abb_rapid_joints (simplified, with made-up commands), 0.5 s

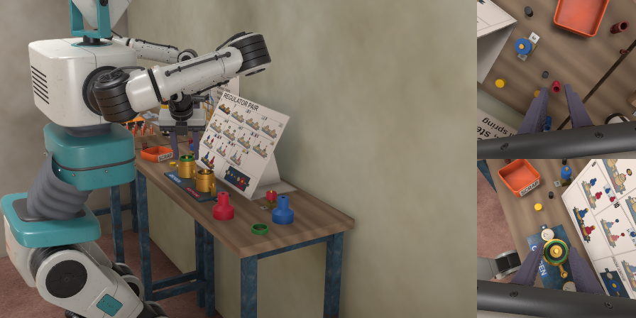R joints 107 17 -113 127 -114 50 62, 346 58 78, 24 40 -88, 86 -52 0, 48. L joints 98 56 -107 92 94 -80 78, 491 338 56, 0 0 -100, -69 72 0, 32. Torso joints 254. Base. Camera -354 -1477 629, 47 82 -32, 87 -50 0
T_ROB_R: MoveAbsJ [107.1,17.1,-112.7,127.2,-113.8,50.0,61.6], v10, fine, tool0;
T_ROB_R: g_MoveTo 48.2;
T_ROB_L: MoveAbsJ [98.3,56.5,-106.8,92.2,93.9,-79.9,78.4], v10, fine, tool0;
T_ROB_L: g_MoveTo 32.3;
Set_torso [253.6];
Set_base [0.0,0.0,0.0];

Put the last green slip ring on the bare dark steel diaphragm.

T_ROB_R: MoveAbsJ [112.7,30.1,-114.9,127.8,-94.1,45.3,27.9], v150, fine, tool0;
T_ROB_R: g_MoveTo 57.2;
T_ROB_L: MoveAbsJ [98.2,56.4,-106.8,92.2,93.9,-79.9,78.3], v10, fine, tool0;
